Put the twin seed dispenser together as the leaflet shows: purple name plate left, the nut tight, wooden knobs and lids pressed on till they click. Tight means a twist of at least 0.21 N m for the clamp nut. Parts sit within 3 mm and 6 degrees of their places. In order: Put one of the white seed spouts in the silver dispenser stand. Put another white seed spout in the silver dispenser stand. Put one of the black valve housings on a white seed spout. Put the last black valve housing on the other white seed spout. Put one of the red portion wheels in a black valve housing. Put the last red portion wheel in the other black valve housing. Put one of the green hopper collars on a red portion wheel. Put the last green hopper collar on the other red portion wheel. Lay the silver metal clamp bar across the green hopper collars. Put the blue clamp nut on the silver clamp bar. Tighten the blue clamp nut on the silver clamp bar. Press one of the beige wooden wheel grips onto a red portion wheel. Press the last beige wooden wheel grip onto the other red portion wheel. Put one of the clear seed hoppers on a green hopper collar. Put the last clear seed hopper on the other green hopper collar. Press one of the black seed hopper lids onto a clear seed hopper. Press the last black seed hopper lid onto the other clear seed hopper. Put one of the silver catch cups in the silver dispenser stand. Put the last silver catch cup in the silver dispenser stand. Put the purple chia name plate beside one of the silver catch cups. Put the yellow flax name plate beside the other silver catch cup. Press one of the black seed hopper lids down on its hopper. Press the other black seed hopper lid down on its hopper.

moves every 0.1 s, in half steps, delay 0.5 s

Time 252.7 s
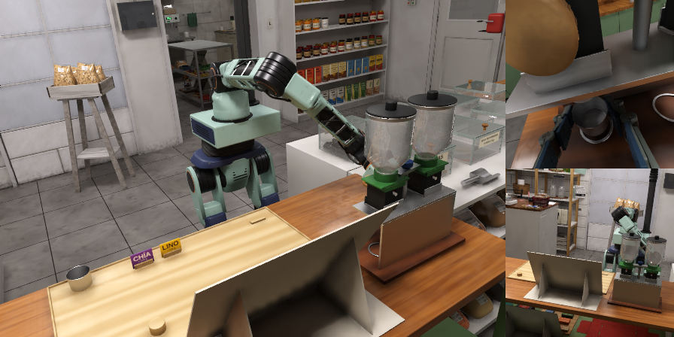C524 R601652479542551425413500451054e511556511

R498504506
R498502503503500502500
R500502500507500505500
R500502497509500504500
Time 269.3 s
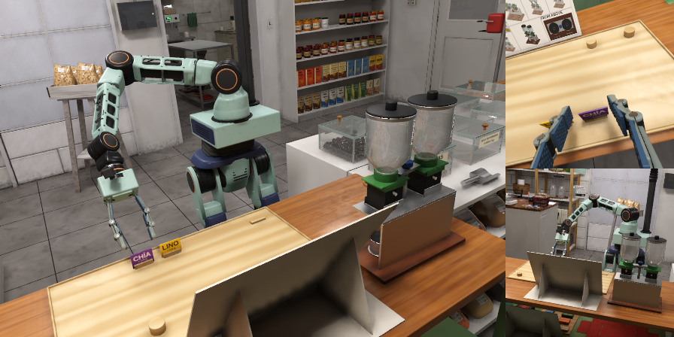C524 R413647467536571439414500449065e385556587

R501538491
R501536498
R500522503
hold
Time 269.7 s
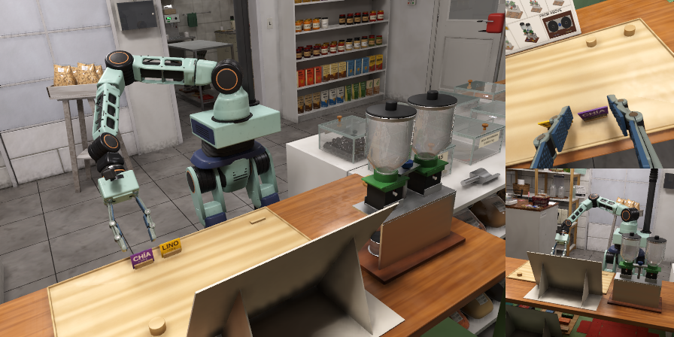C524 R413647467536571439414500449065e385555587

R500500500
R500500500500500500460
R500500500500500500460
R500500500500500500460
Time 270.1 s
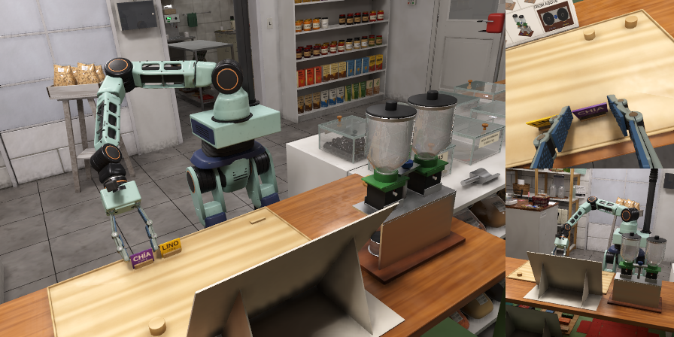C524 R413655466536571440414500449065e384561584

R500500500500500500490
R500500500500500500490
R500500500500500500490
hold
hold
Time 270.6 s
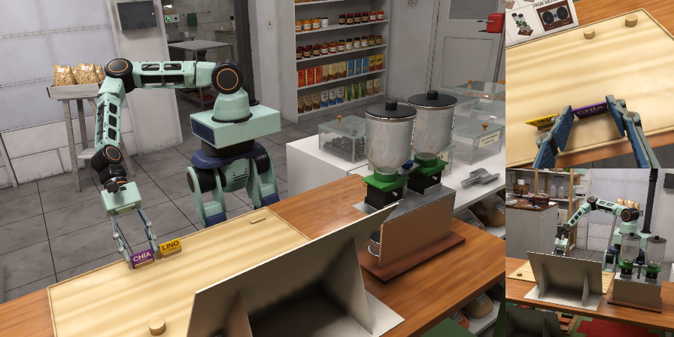C524 R413656466536571439414500449057e384561584

hold
hold
R501474498
R507452497
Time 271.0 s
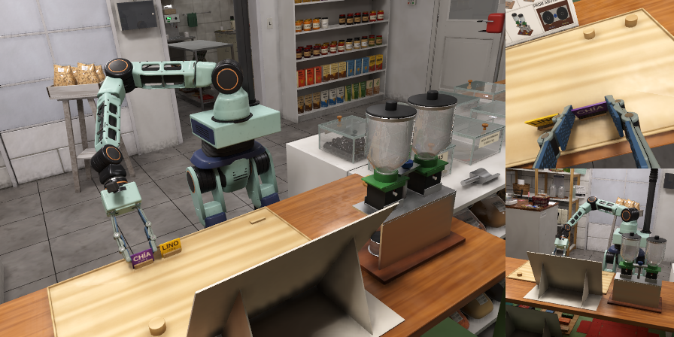C524 R413656466536571439414500449056e384561584

R527460497498500499500
R552484495
R580496491497500498500
R602498487497500498500
R618500485
R628500485498500496500
